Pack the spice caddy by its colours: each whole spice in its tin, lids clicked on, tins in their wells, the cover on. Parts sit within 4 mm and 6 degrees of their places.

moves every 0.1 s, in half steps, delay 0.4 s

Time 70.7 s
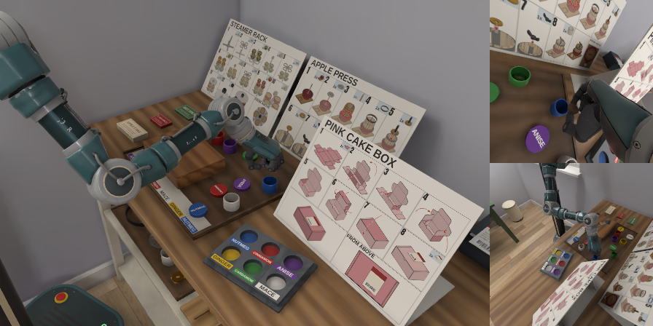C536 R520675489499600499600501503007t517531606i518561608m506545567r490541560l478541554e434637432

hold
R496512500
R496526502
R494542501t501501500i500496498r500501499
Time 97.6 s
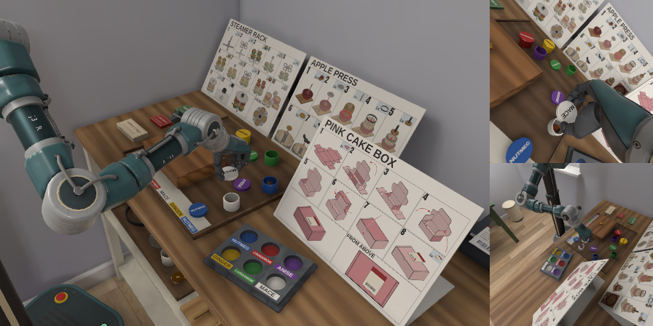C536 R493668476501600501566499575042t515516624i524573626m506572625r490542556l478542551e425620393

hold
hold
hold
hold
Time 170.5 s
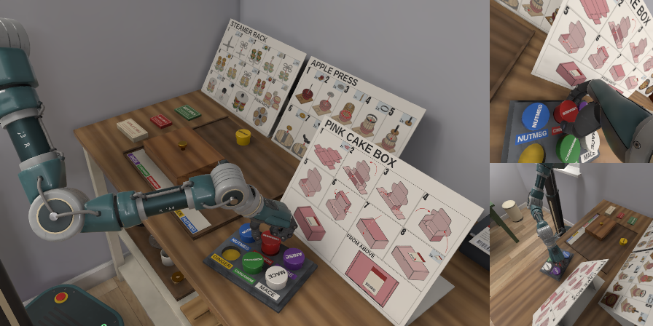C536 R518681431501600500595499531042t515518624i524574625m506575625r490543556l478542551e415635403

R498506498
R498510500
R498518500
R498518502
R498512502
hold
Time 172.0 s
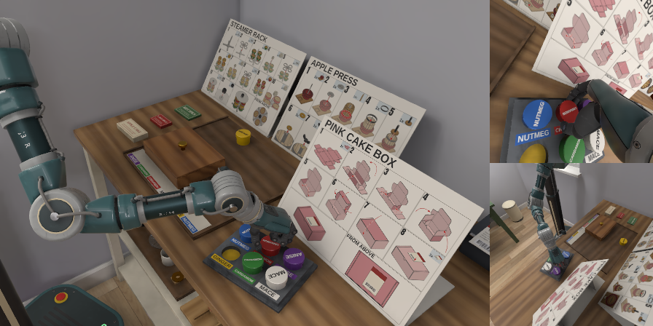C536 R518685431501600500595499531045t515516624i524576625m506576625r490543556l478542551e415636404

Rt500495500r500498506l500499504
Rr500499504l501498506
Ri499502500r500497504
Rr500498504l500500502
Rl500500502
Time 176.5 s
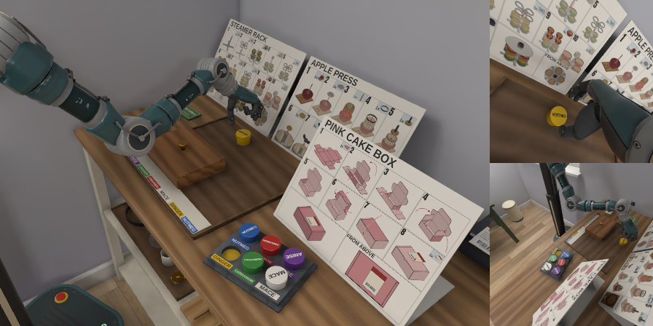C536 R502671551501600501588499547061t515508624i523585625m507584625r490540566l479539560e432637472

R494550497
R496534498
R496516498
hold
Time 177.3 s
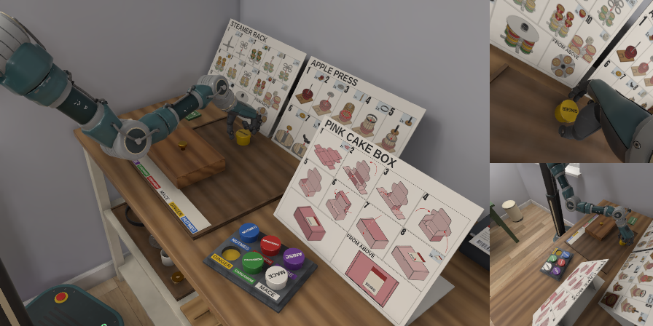C536 R502684550501600501588499547061t515508624i523585625m507584625r490540566l479539560e429639471

hold
Rt500505500i500495500m500495500
Rt500504500i500495500m500495500
Rt500504500i500495500m500495500
Rt500504500i500495500m500495500
Rt500499500i500501500m500499500
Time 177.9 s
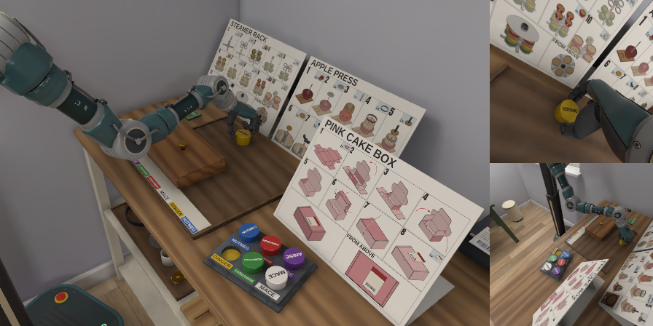C536 R502684551501600501588499547052t515513624i523580625m506580625r490540566l479539560e430638471

Rt501508499i500498500m500497499r500500499l500500499
Rt501517497i499494499m500493498r500500497l500500497
Rt501522496i499490498m499490497l501500497
R498488498i499490498r500500497
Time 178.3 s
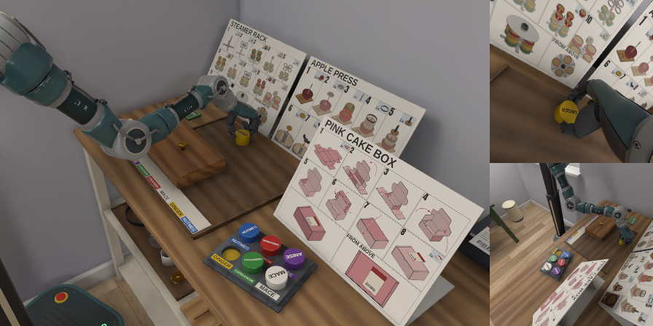C536 R502684551501600501588499547046t515515624i524576625m506576626r490540566l479539560e430638471

R498472498t501521496i499488498m500488497r500500497l501501497
R496458476
R492456435500504500500r500500497l500500498
R490466395500508500500i499490498r500501497l500500498
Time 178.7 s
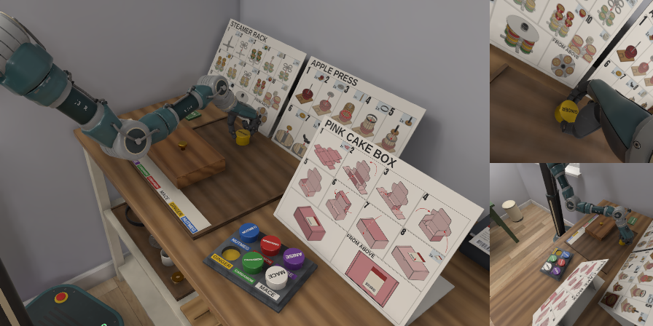C536 R502684551500600501588499547043t515518624i523575625m506576625r490540563l479539557e430638471

R488480374500510500500
R489490366500510500500t501522495r500501498l500501498
R489492364498512500500
R489492364498512500500
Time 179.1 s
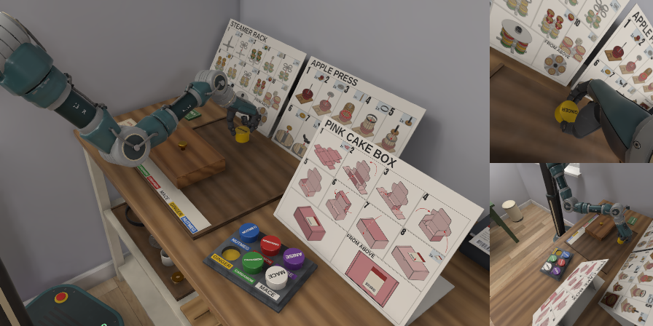C536 R501677543501600501589499545042t515517624i524574625m506575625r490540560l479540554e430640466

R489492366500512500500r499501499l500501499
R489492364500510500500
R489492364500510502500
R489492364498510502500r500502499
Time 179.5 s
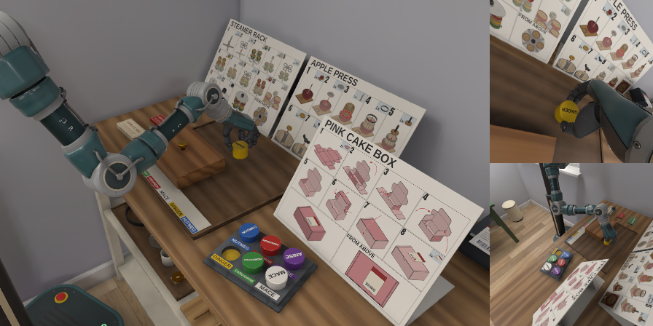C536 R499674513501600500593499537042t515518624i524574625m506575625r490541557l479541552e424645440

R489492366498512500500
R489492366498512500500
R489492366500512500500
R489492366500510500500
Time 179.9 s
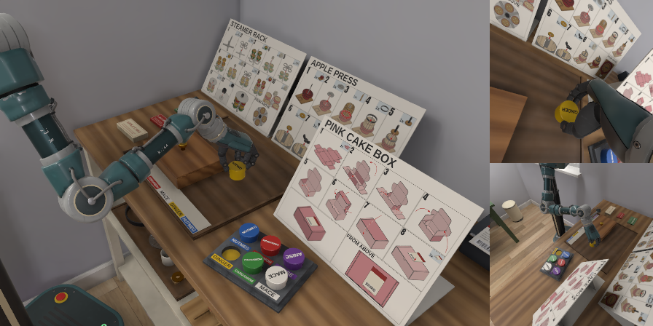C536 R497673485501600501595499530042t515518624i524574625m506575625r490542556l478542551e416644420

R489492366500510500500
R489492368498510500500
R490492372498510500500
R492494393498510500500
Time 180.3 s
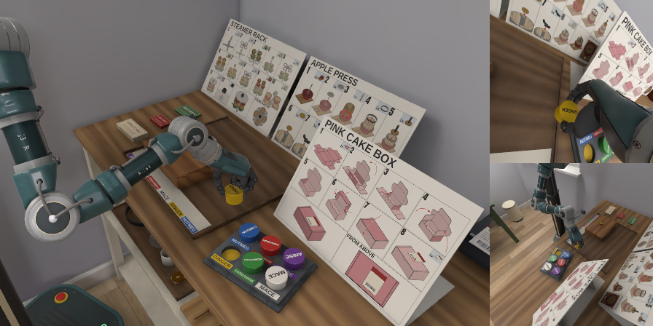C536 R496672462501600501597499523042t515518624i524574625m506575625r490543556l478542551e408641408

R493496423500508500500
R496498459
R498498484
hold
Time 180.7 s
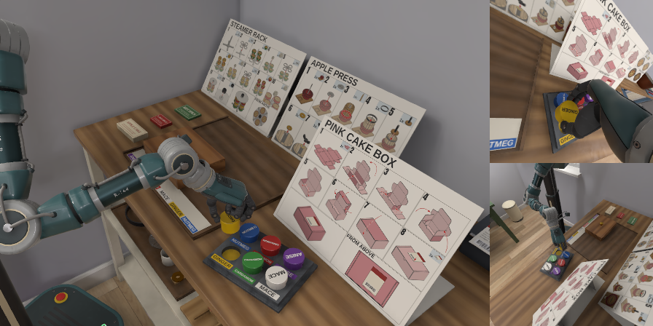C536 R494670435501600500599499517042t515518624i524574625m506575625r490543556l478542551e397636396

hold
hold
hold
hold
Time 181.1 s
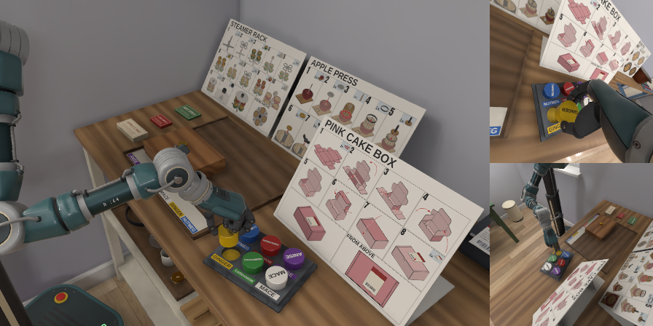C536 R494670427501600500599499514042t515518624i524574625m506575625r490543556l478542551e393633392

R499500506
hold
R500500504
Rt502522495
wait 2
R500508502
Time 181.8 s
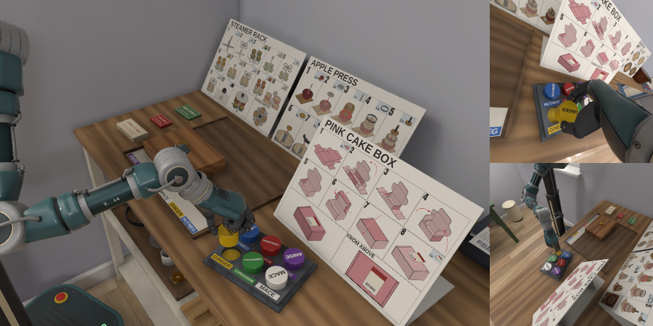C536 R494670427501600500599499514042t515518624i524574625m506575625r490543556l478542551e393633393

R502520502502500502500
R504536504
R506544505502500502500
R502542504
R500530502502500500500
R498514502
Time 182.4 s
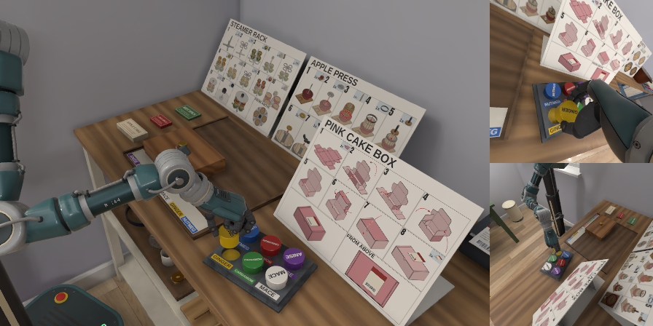C536 R494672428501600501599499514042t515518624i524574625m506575625r490543556l478542551e393634393

hold
hold
hold
R500498500
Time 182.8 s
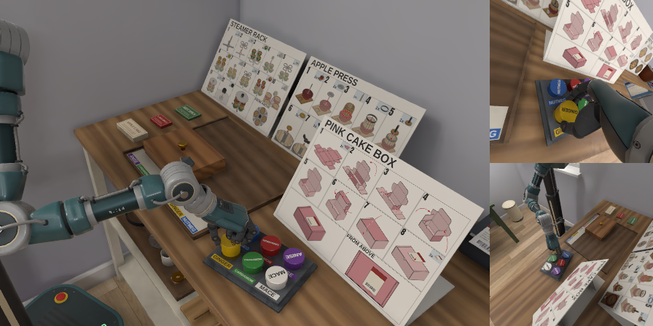C536 R495681428499600502599500514042t515518624i524574625m506575625r490543556l478542551e393636395

R500500500
R500506500
R500512500
R500516500
R498518502
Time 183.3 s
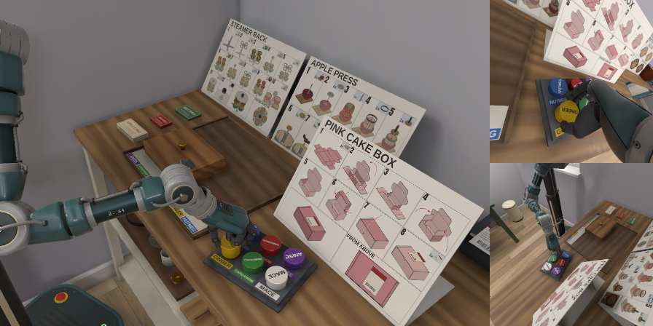C536 R495681428500600502599500514042t515518624i524574625m506575625r490543556l478542551e393636395

R498512502
hold
hold
hold
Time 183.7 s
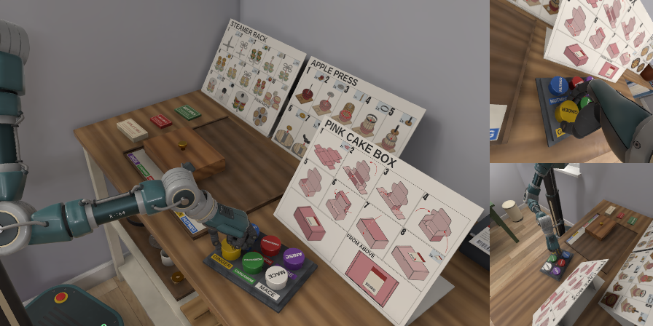C536 R495684428499600502599500514042t515518624i524574625m506575625r490543556l478542551e393636396

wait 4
Rt501511499i499495500m500494499
R500498500t501500500i500499500m500499500
Rt500499500i500501500m500501500
Rt500499500i500502500m500502500
Rt499499500i500502500m500502500
Rt500498500i500503500m500503500
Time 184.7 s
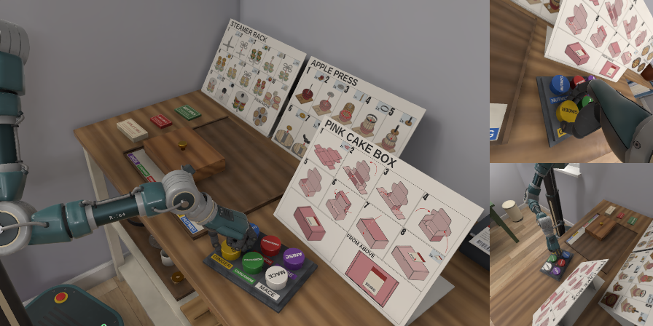C536 R495684428500600502599500514044t516516624i524575625m506575626r490543556l478542551e393636396

Rt500494500i500506500m500507500r500498504l500499501
Rt500495500r500499503l501498505
Ri500504500r500498507l500499504
Rr500499504l500499502
Rr500500503l500500502
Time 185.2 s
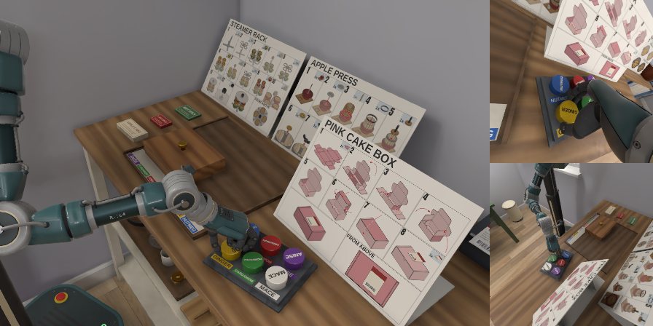C536 R495684428500600502599500514052t515513624i524580625m506580626r490543557l478541552e393636396

R498498502r500500502
R498490504r500500502
R498474504r500500502l500500502
R490464525500494500500r500500502
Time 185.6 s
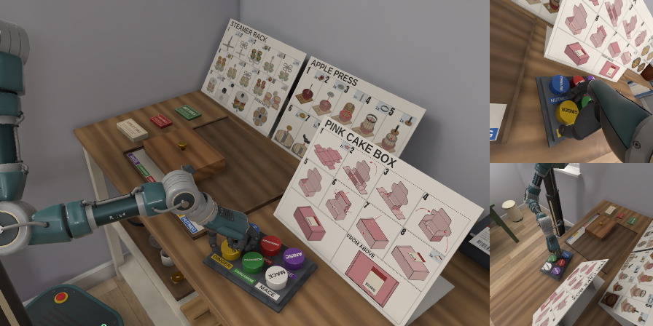C536 R495684428500600502599500514059t515509624i524583625m506584626r490541563l478540556e393636396

R474464562500482500500r500499501
R460472597498472500500r500499501l501500501
R453476614498468500500
R452480620500468500500
R452482620500466500500l500499501
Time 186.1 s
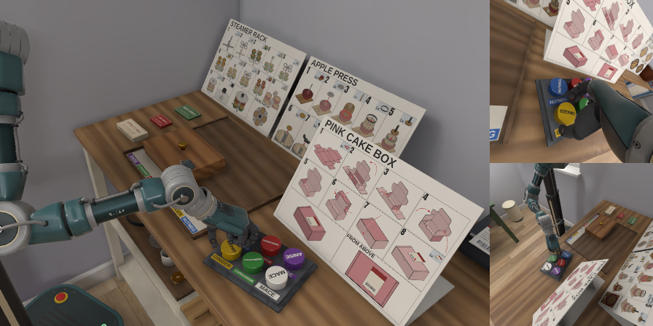C536 R495680429500600502599500515059t515509624i524583625m506584626r490541565l478540558e393636395

R452482620500466500500
R450482620500466500500
R450482620500466500500
R450482620500466500500
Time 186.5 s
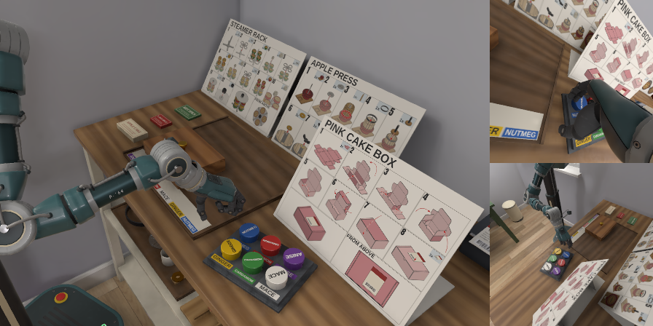C536 R485675453500600501593500538059t515509624i524583625m506584626r490540566l479540559e395637397

R452482620502466500500
R452482618502466500500
R450480618500466500500
R450480618500466500500
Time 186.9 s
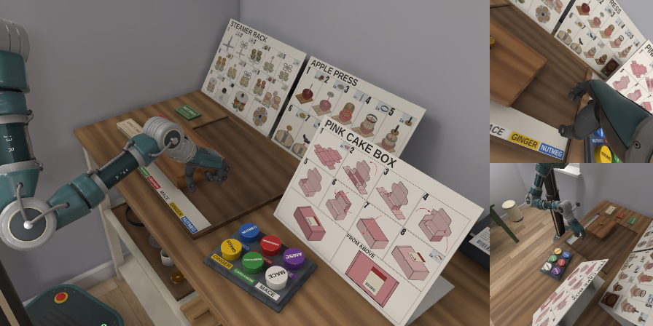C536 R477672474500600501583500556059t515509624i524583625m506584626r490540566l478539560e400639401

R453482616500466500500
R453482612502468500500
R461484595502474500500
R470488565502482500500
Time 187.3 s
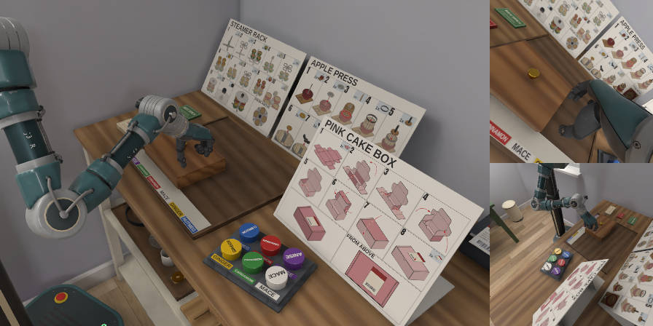C536 R466667501500600500565500576059t515509624i524583625m506584626r490540566l478539560e414642414

R482494536500490500500
hold
hold
hold
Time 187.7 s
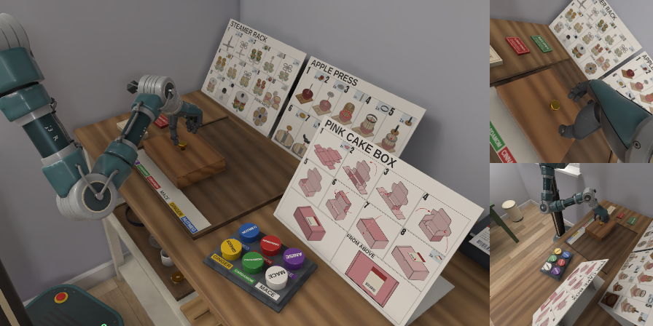C536 R458664522500600500548499588059t515509624i524583625m506584626r490540566l478539560e421643427

hold
R496498500
hold
hold
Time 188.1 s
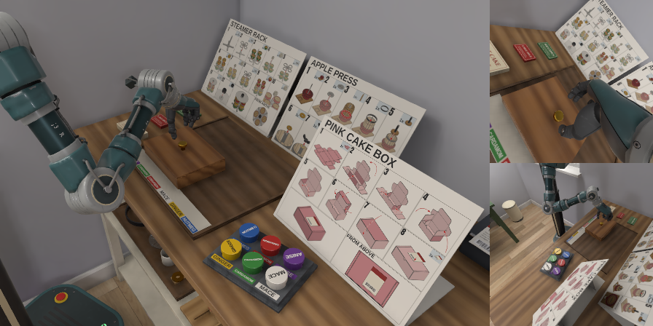C536 R457664525500600500546500589059t515509624i524583625m506584626r490540566l478539560e422644429

hold
R496516498t500506500i500494500m500494500
R498536498t500511500i500490500m500489500
R498552496500498500500t500506500i499497500m500497499r500500499l500500499
R500556498t499500500i500499500m500499500r499500500
R498550498t500503500i500497500m500497500r499500500l501500500
R498538500t500506499m500495499r500500499l501500500
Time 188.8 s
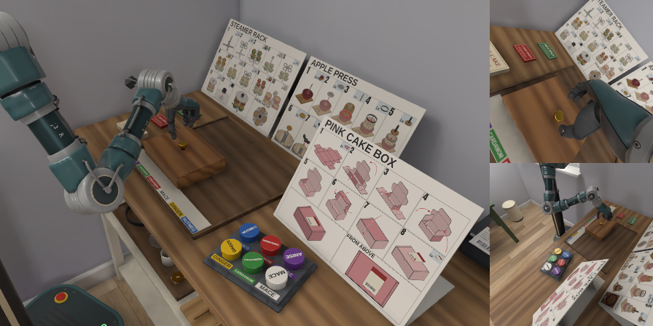C536 R456666524500600500546500589053t515512624i524580625m506581626r490540566l478539560e420644428

R498518500t500501500i500498500m500498500r501500500
R496506500t500503500i500498500m500498500
Rt500509498i499495499m500495499r500501498l500501498
Rt500502500i500498500m500499500r499500500l500501500
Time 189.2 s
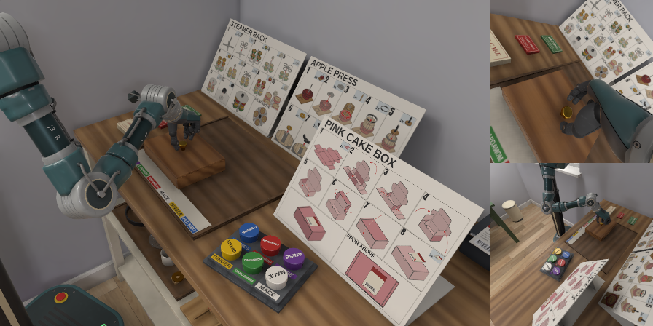C536 R457676524500600500545500589042t515518624i524575625m506575625r489540566l479539559e418645426

Rt500497500i500501500r500500501l500500501
Rt500501501i500497501m500497501
Ri500496500
Ri500495500m500495500
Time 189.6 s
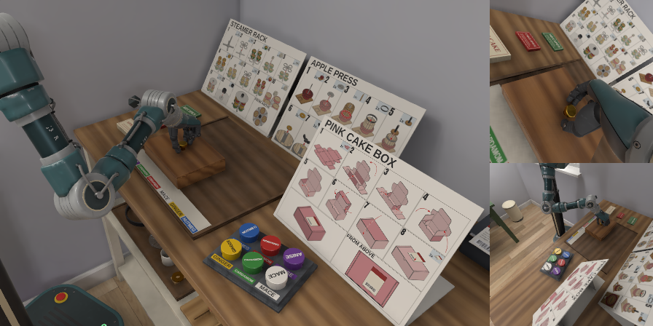C536 R457678524500600501545499589031t515525623i523571625m506571624r490541565l479539558e417645426

Rt500504500i500494500m500495500
Rt500504500m500495500
Rt500501500i500495500m500495500
Rt500499500i500494500m500495500
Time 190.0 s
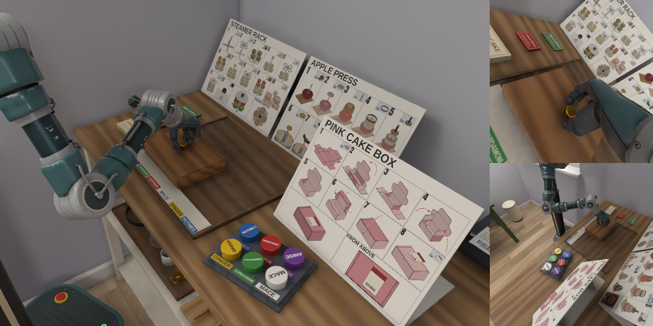C536 R457678524500600501545499589028t515525624i523568625m506568625r490540566l479539560e417645426

Ri500494500m500495500
Ri500494500m500495500
Ri500500499m500495500
Rm500494500
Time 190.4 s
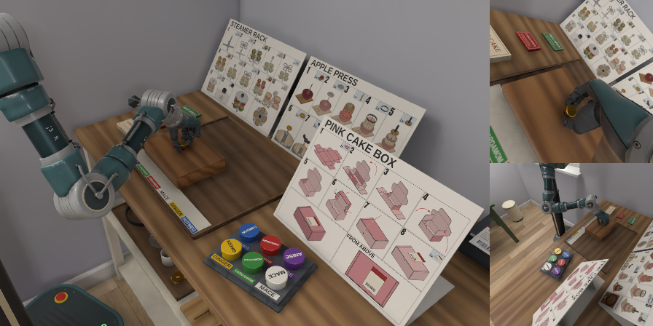C536 R457678524500600501545499589020t515527625i523562626m506562625r490540566l479539560e417645426

Rm500494500
Rt500506499i499496500m500498499
Rt501514496i499492498m499496496r500500498l500500498
Rt501520495i498489497m499493495r500500497l501500497
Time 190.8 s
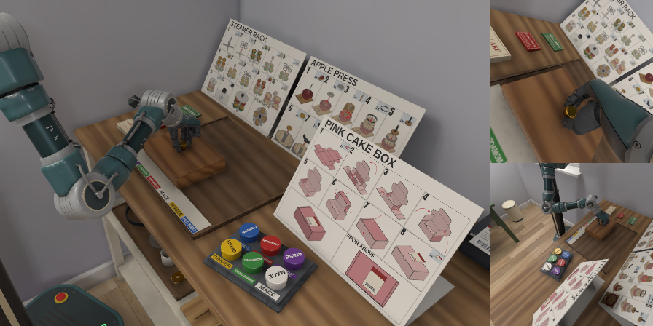C536 R457678524500600501545499589017t515525625i524558626m506557626r490540566l479539560e417645426

R498498500t501515496i499492497m499494497
R498488500m500494497r500500497l501501497
R498474498r500500497
R505452488l500500498
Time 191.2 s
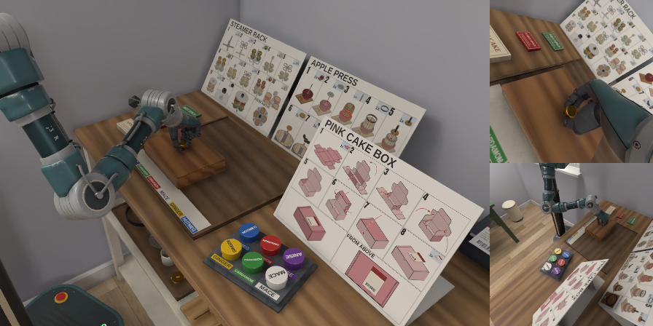C536 R457678524500600500545500589013t515528624i524558626m506553625r490540566l479539559e417645426

R517430471500498500500r500500497l500500498
R533424445500496500500t501515496i498492497m499492496l500500498
R548432420500494500500t501517495i498491497r500501497l500501498
R558454401500492500500t502519494i497490496m499490495l500501498e520454424
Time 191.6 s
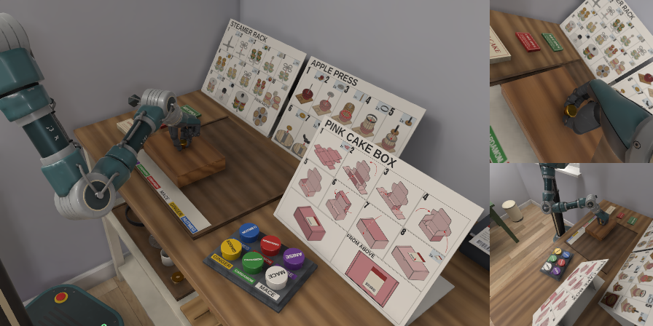C536 R457676524500600500545500589011t515530624i524557625m506554625r491540562l479540555e418645426

R565474394500490500500m500491495r499501498e506454422
R567492392500490500500t502520494i497488496m500490495l500501499e495458427
R569496392500490500500r499501499
R567498390498492500500t500520494m499492496
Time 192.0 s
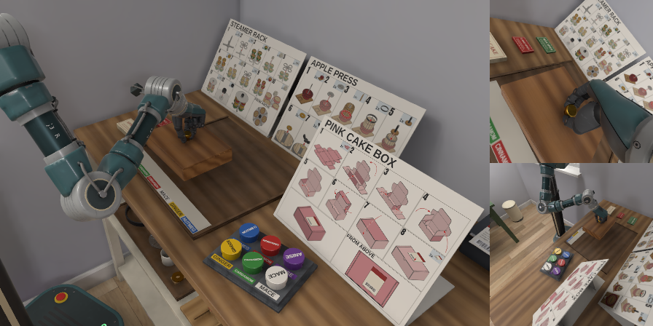C536 R465662512500600501542499591010t515530624i524557625m506553625r491541558l479540552e425636414

R567496390498492498500
R567496390500490498500m499491495r500502499
R569496390500490500500
R569498390498492500500
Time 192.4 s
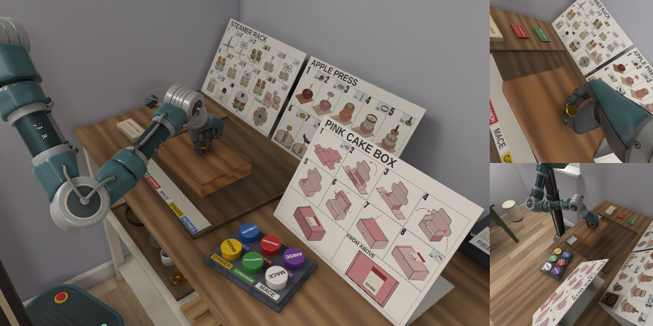C536 R477661493500600501537499593010t516530624i524557625m507553625r490541557l478541551e424630403

R569496390498492500500
R567498390498490500500
R567498390500490500500
R567502394498490500500
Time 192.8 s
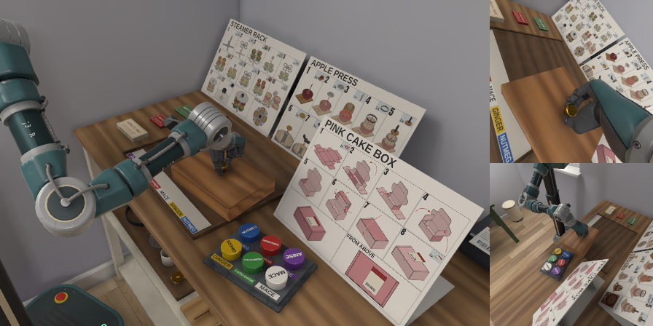C536 R491661470500600501531499595010t516530624i524557625m506553625r490543556l478542551e423624395

R564510400498492500500
R552514417498494498500
R534512441500496498500
R517506468
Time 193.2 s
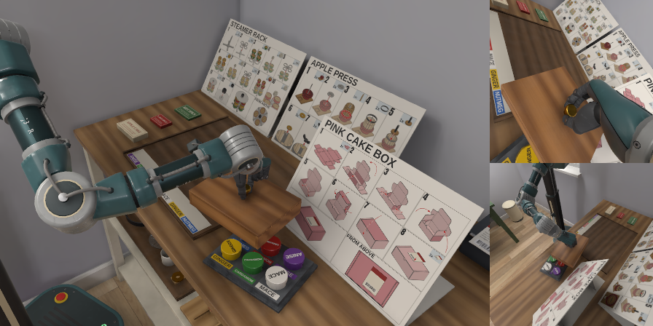C536 R507661445500600502524498597010t516530624i524557625m506553625r490543556l478542551e428617394

R505500486498498500500
hold
hold
hold
